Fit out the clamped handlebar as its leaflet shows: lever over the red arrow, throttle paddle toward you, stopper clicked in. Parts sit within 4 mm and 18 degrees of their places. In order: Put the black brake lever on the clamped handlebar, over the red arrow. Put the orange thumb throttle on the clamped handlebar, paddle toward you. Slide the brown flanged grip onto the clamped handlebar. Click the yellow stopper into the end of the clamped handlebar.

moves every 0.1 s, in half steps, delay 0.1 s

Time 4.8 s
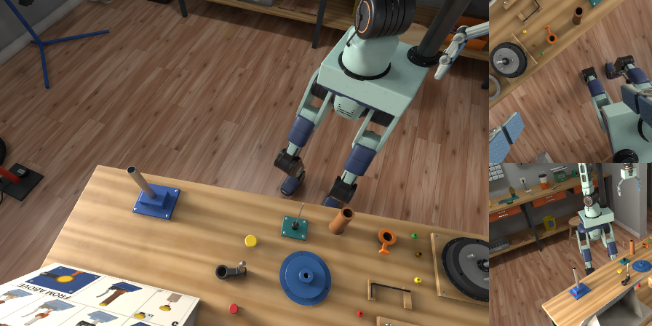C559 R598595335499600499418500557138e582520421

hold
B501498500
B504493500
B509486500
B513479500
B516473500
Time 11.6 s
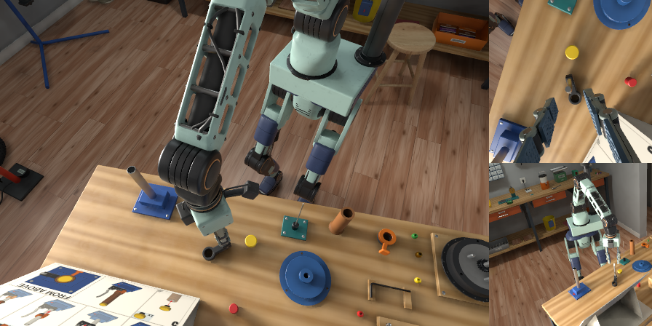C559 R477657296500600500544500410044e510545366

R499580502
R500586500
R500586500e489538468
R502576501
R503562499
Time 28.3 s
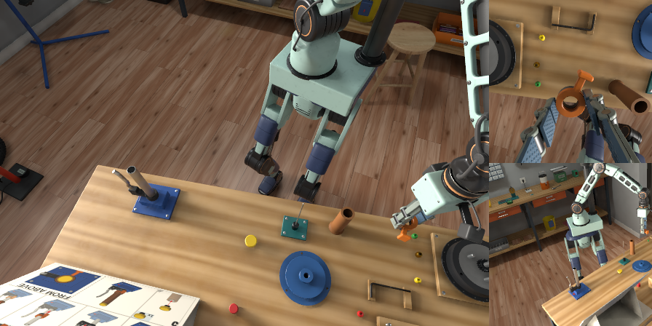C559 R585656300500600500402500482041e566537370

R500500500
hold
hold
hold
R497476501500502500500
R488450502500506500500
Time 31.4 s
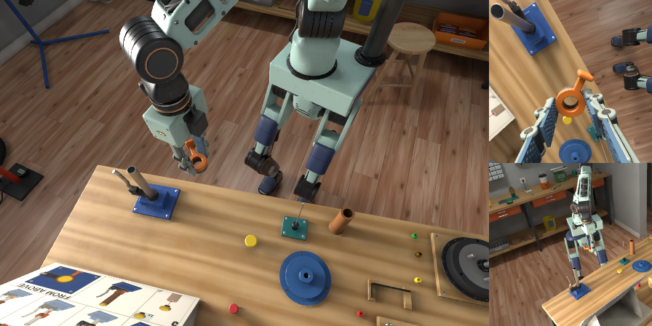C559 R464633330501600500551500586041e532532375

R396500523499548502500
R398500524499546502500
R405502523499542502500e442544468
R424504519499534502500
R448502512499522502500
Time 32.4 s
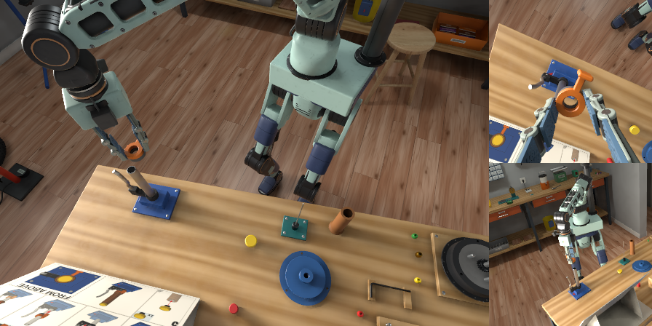C559 R429634338500600500589500545041e511547363

R474512462
R475526464
R487530478
R495524491
R499518497
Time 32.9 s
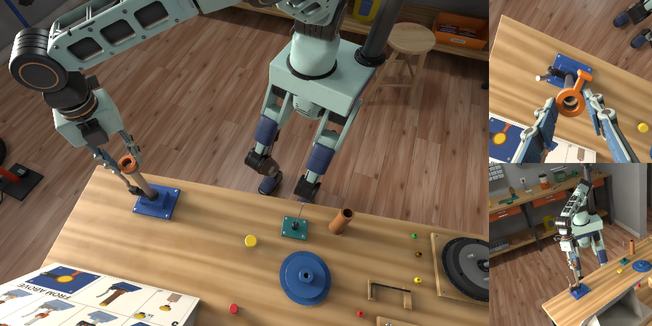C559 R424638332500600500589499545041e506553360

R500524500
R500534500
R500554500500502500500
R500568500
R500576500
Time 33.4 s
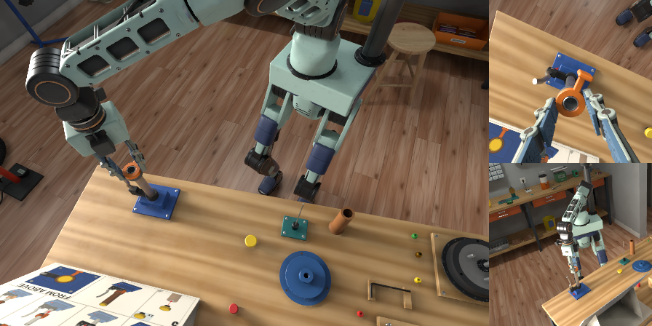C559 R424647331500600500589500545041e505556358

R500576500
R502576501
R500572500
R500558500
R500542500
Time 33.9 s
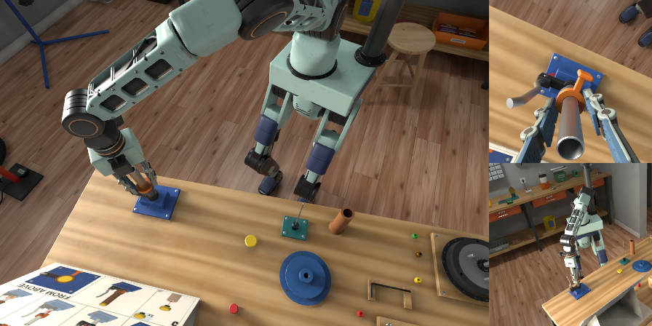C559 R424668331500600500589500545041e501563354

R502526501e500516489
R500516500e501512492
R500508500
hold
hold
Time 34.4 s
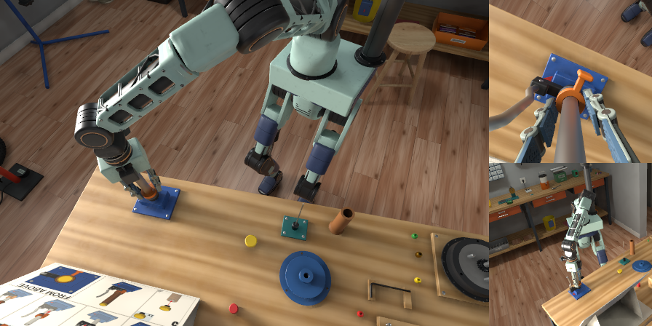C559 R424675331500600500589500545041e500567352

R500500500500500500514
hold
hold
hold
hold
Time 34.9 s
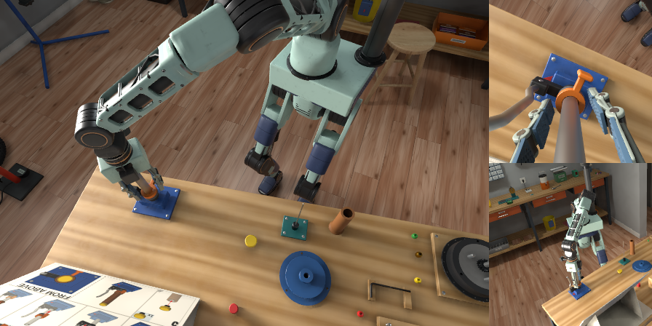C559 R424675331500600500589500545055e500567352

hold
R500476500
R500450500
R500422500
R500406500
R500396500
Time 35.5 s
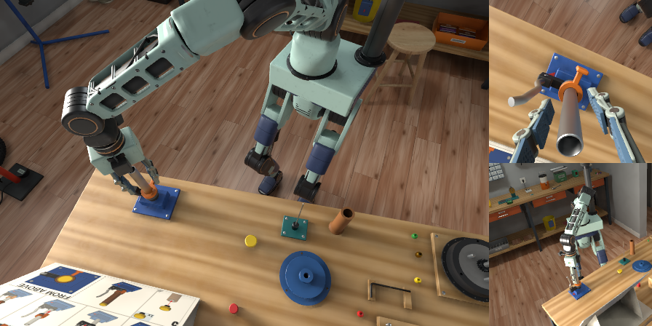C559 R424663331500600499589501545055e502562354

R505396498501498498500
R522404494501492498500
R544418492500488500500
R573450488500480500500
R597480484503472499500e573454512
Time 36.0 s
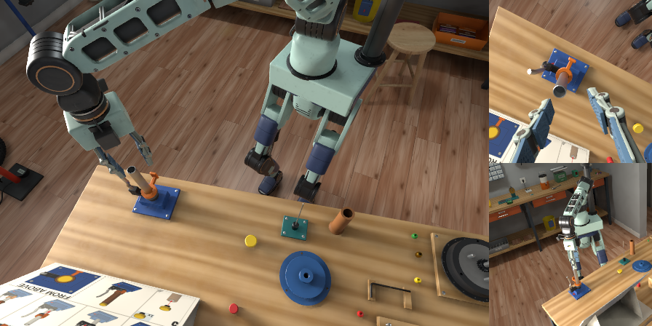C559 R431637330499600499586501551055e510550360

R606500482503470499500e575458512
R606506482501470498500e569460521
R605506484501470498500
R605506484501470498500
R606506482501470498500
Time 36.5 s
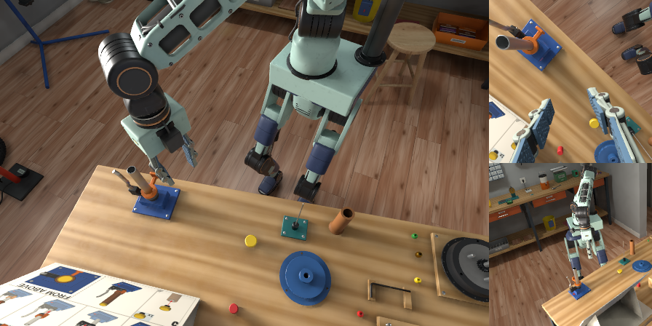C559 R460637325500600499568501573055e529538366

R604506481501470498500
R604506483502470501500
R605506484503470499500
R605504484501470498500
R604506481499470497500
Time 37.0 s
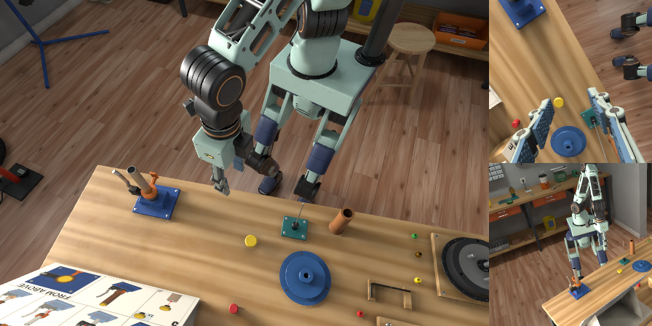C559 R489639320499600500544500590055e542530376

R605506484501470498500
R605506484501470498500
R606506482501470498500
R606506482500470500500
R604508483500470500500
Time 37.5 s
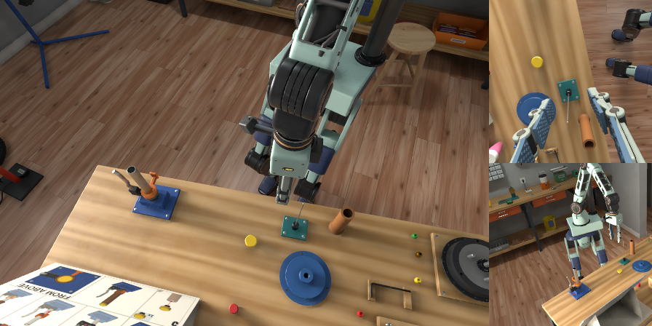C559 R518640315500600500517500599055e550527383

R605508484501470498500
R604514483501472498500e531506497
R599524483501472498500e534510490
R590540484499474497500e533514481
R574552486498478499500e530518473
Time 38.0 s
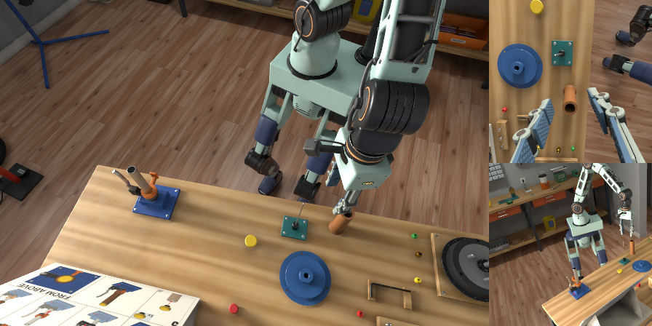C559 R546645310500600500488500599055e558528383

R545552494500486500500
R520544497
R504526500
hold
hold
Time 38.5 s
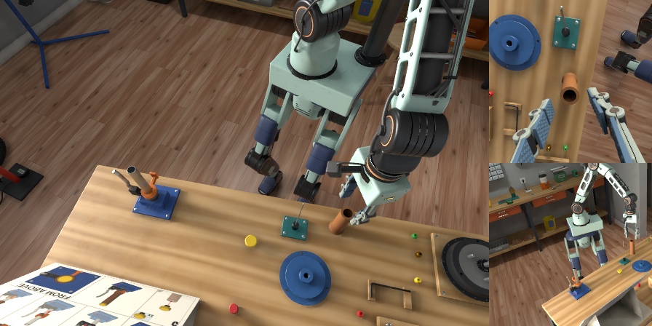C559 R555656308499600500480500598055e563532377

hold
R501518498
R501536496
R501548496
R501546498
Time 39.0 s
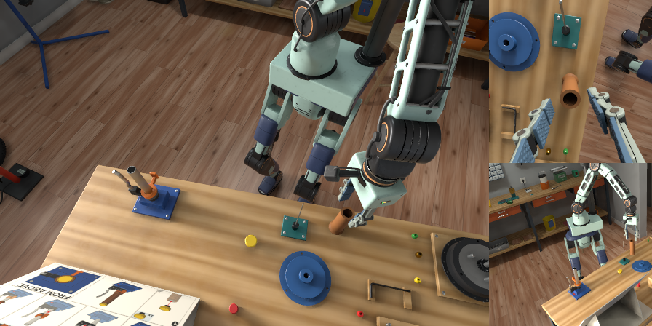C559 R555661308500600500480500598055e564534375

R500538500
R500530500
R500516500
hold
R499500502
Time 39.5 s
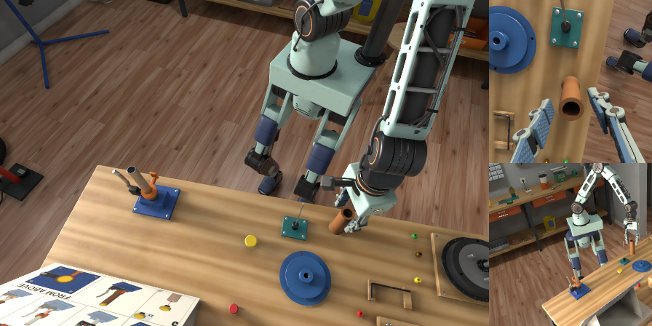C559 R555669308500600500480500598055e565538369

R499500502500500500468
hold
hold
hold
hold
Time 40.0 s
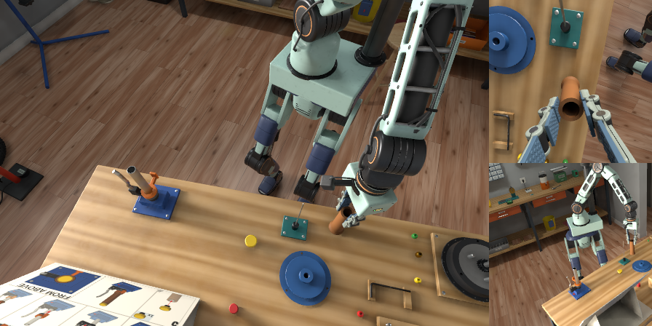C559 R555669308500600500480500598032e565537369

hold
R500496500
R500476500
R501448498
R503420499
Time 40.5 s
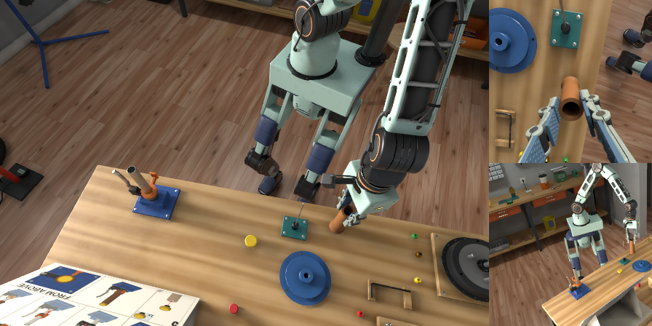C559 R555666308500600500480500598031e565536371

R503404499
R500396500
R500402500
R498420499
R496446499
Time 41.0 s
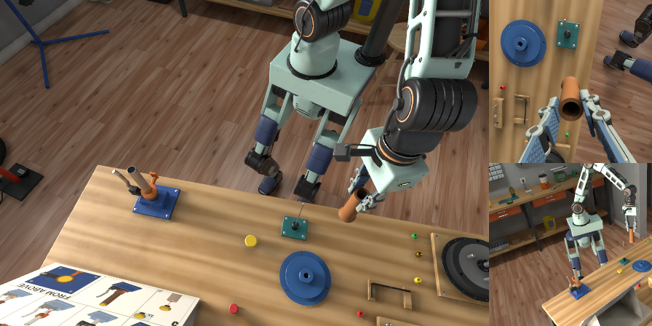C559 R555640308500600500480500598031e560528384

R496474499
hold
R500500500
hold
R500496500
R500476500
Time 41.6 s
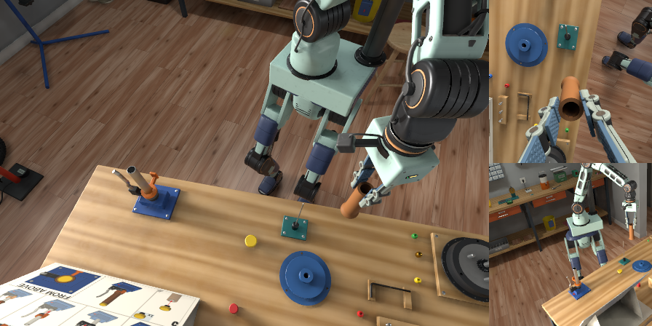C559 R555634308500600500480500598031e558527387

R496452500
R478430502
R458420503
R433428506501498498500
R415448507
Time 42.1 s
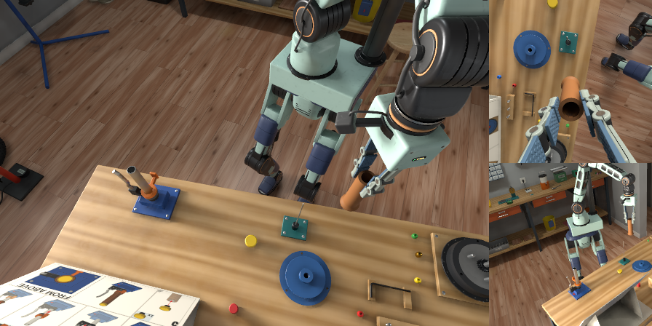C559 R550620308500600500480500598031e554524392

R402470509
R396484508
R396496508e490502487
R393500509e492504482
R393502509
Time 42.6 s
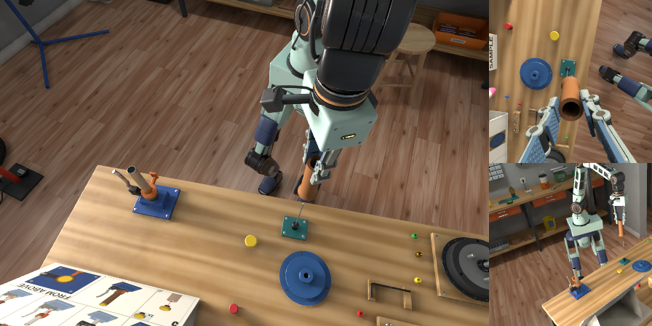C559 R523612311501600500479500598031e549524393

R393502509
R393502509
R395500510
R395500510
R393502509
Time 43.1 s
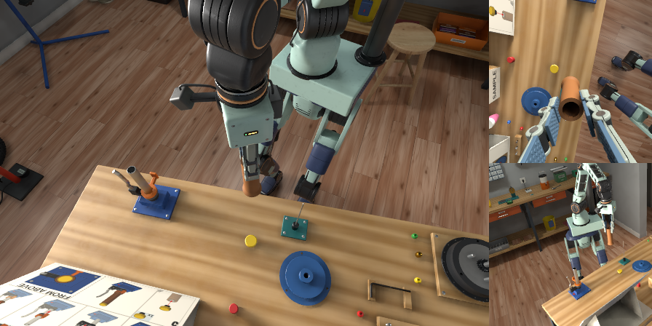C559 R494612314501600501479499598031e543526384

R391502509
R393502509
R393500509
R395502510
R393502509
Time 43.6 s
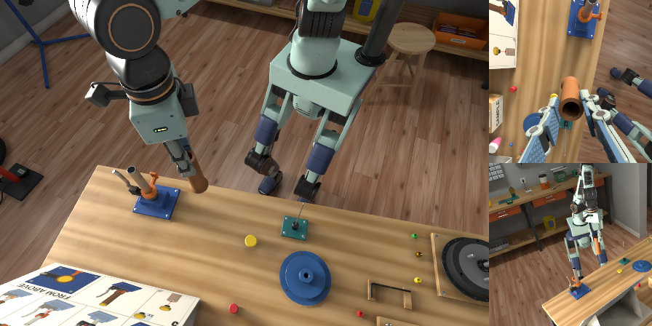C559 R464613317501600501479499598031e530533373

R395502510e436544466
R395502510
R405502507
R424500508
R447500505
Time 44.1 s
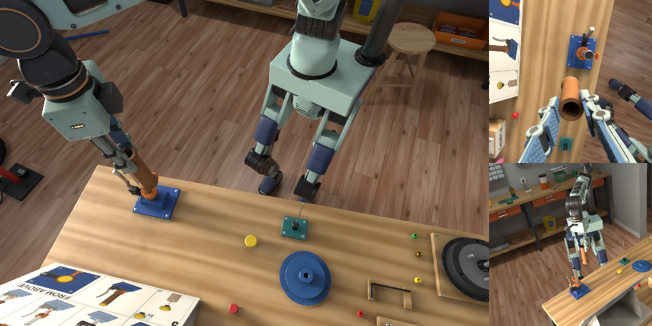C559 R436613320501600501479499598031e511546364

R473500502
hold
hold
hold
R489502522
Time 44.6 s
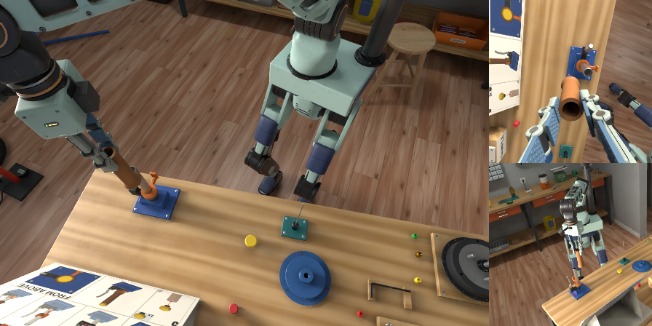C559 R429613321500600501479499598031e504550364

R479506543
R474514550
R478522545
R487524527
R496520509
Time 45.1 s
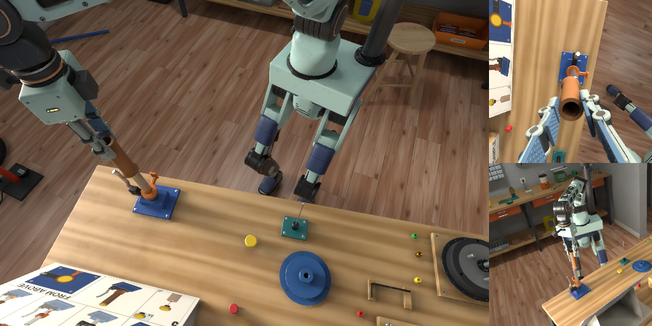C559 R424616330500600500479500598031e503548367

R500518500
R503520499
R500534500
R500552500
R500566500
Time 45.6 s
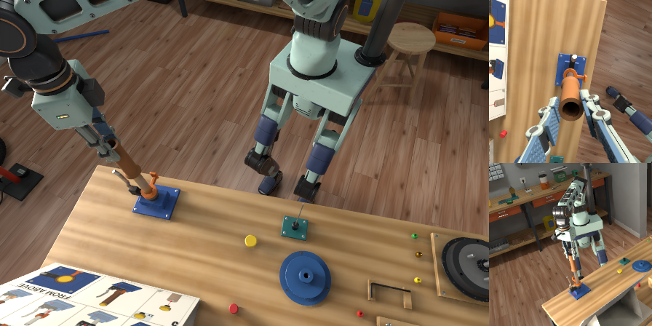C559 R423623332500600501479499598031e503548366

R502572501499502502500
R502572501e501516481
R500568500
R500556500
R500538500
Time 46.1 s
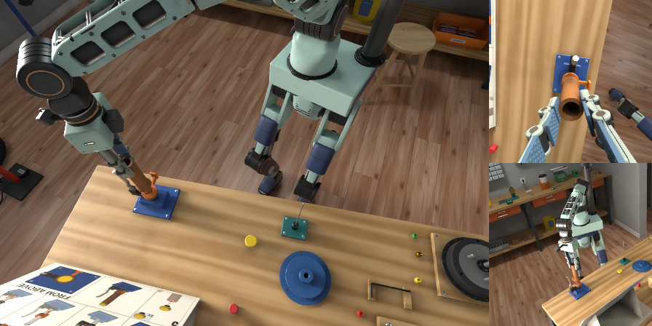C559 R423642331500600500480500598031e503552363

R500524500
R500516500
hold
hold
hold
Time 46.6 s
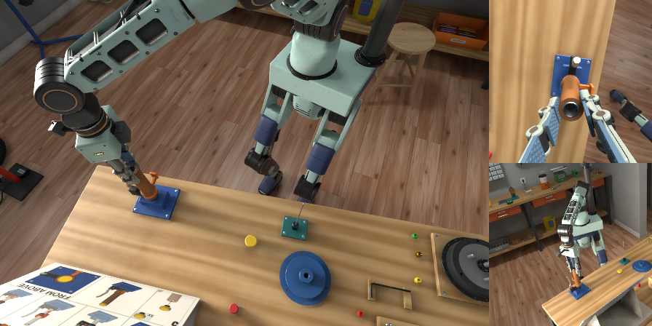C559 R423649331500600500480500598031e502554361

R500500500500500500514
hold
hold
hold
hold
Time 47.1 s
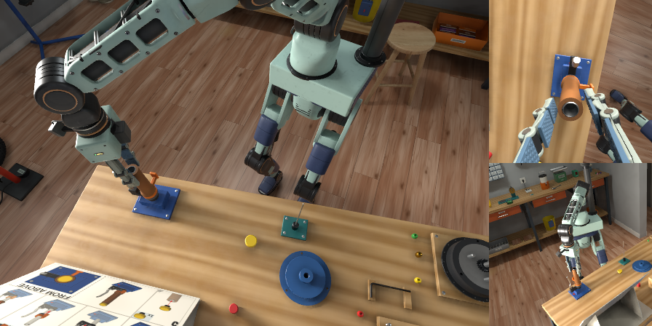C559 R423649331500600500480500598045e502554361

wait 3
R502476501
R508452497500500500504
R529436486
R555438475
R579460464
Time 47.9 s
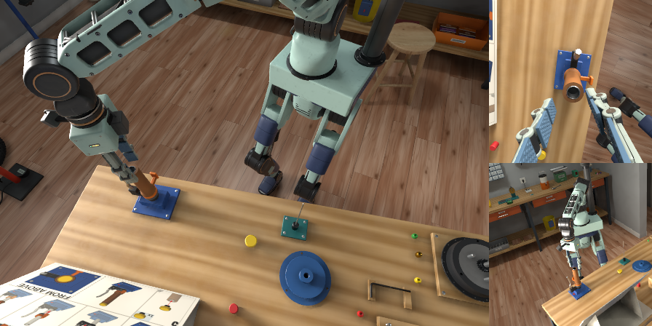C559 R428639329499600500480500598049e505550363

R593486460
R599498455
R599500455e562478496
R598500455e559482498
R598500455501500498504e553484502
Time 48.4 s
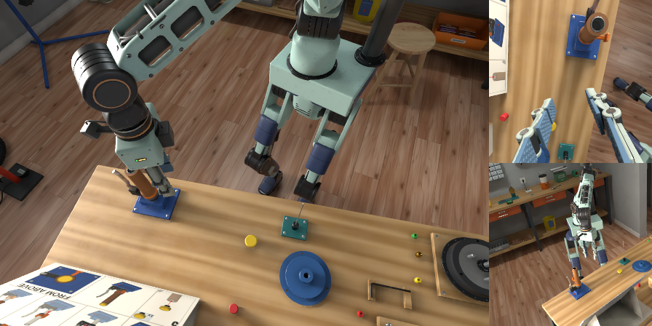C559 R454635318499600500480500598049e523541364

R599500455e551486503
R599504457e549490502
R597514457e545496501
R592528459e541502495
R581552463
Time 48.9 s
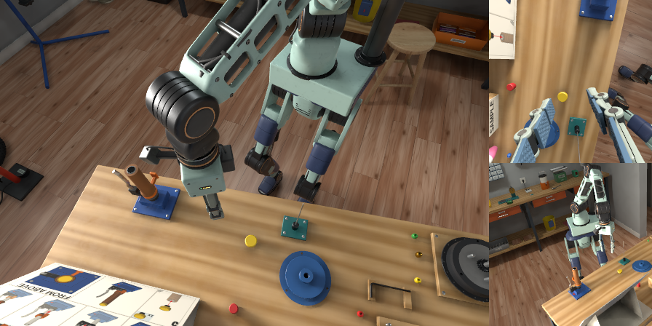C559 R480637305499600500480500598053e537538365

R568572469
R547588480
R529598488
R513602494
R504596500
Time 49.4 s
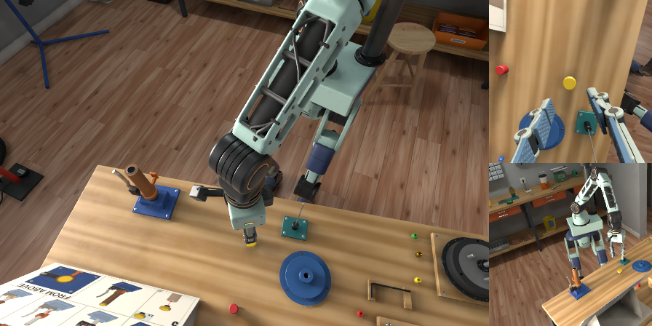C559 R495660299500600501480499598053e543544357

R501578503
R500554500
R500526500
hold
R500498500
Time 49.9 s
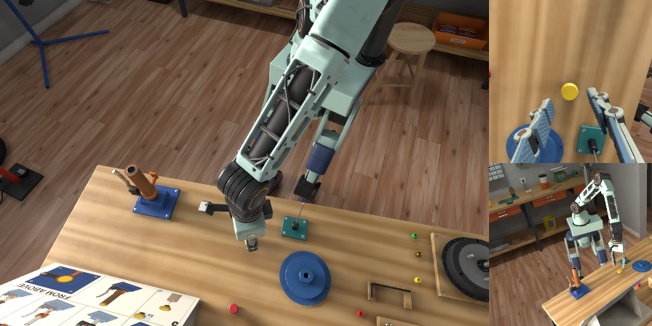C559 R495676298500600500480500598053e541551350

hold
R500504500
R501518498e504512489
R503534497
R503546497
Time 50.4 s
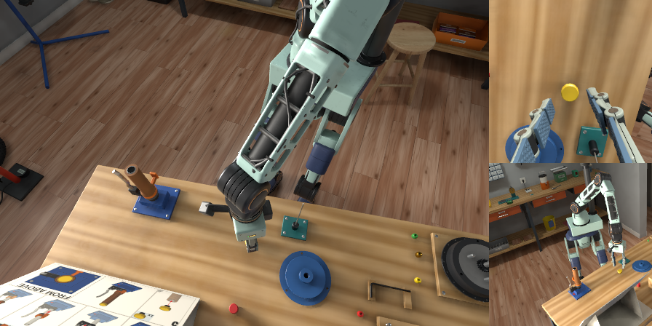C559 R495678298500600500480500598053e541552349

R500548500
R499540502
R500528500
R500516500
hold
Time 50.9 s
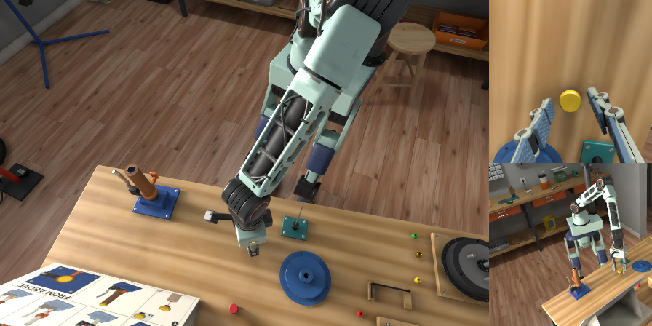C559 R495689298500600500480500598053e539558345

hold
R500500500500500500470
R500500500
hold
hold
hold
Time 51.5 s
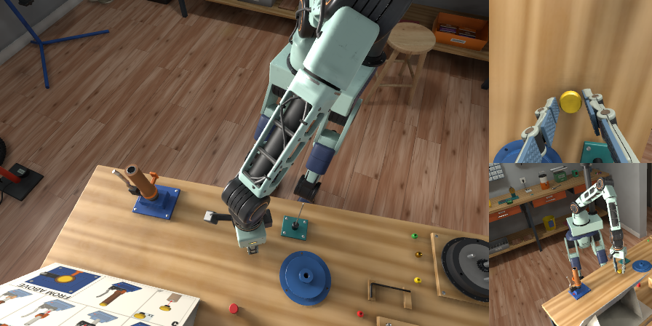C559 R495689298500600500480500598033e539559344

hold
R500496500
R500482500
R500462500500500500490
R500440500
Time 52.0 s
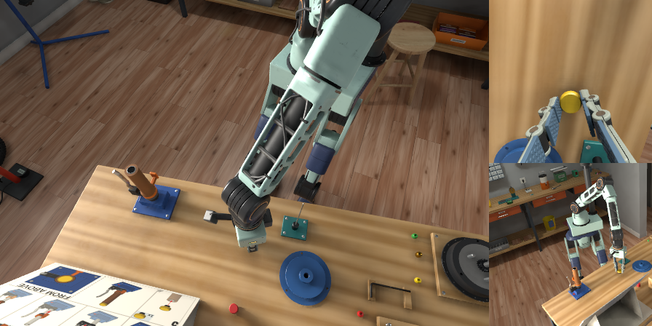C559 R495687298500600500480500598031e539558345

R500426500500500500500
R493418502
R486416503
R478422506
R475432509
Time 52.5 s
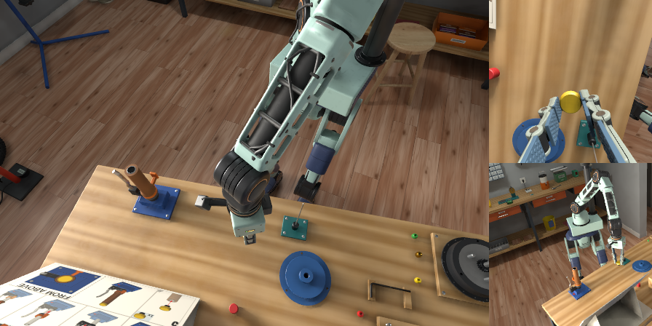C559 R494667299500600499480501598031e541547354

R474450507
R479466505
R488484504
hold
hold
